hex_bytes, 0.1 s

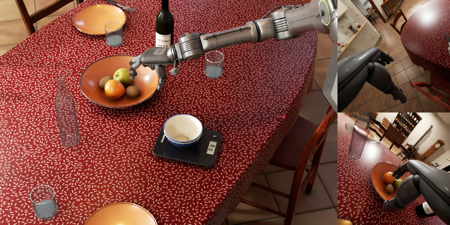R -65 1328 1523, -20 98 9, -90 -22 38, 87, tips 18 3 148, 28 108 149, 8 108 149, -12 48 78, -25 47 71. L -48 1218 538, 0 100 0, 97 0 24, 114, tips 18 13 147, 25 -124 148, 5 -124 149, -15 -125 145, -33 -123 122. Camera 1482, 1 70 72, 100 -1 0

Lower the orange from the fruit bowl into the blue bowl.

7E591B83B7CD7F982D3D6800800800800800800800800800800800800800800800800800800800800800000800800800800800800800800800800800800800800800
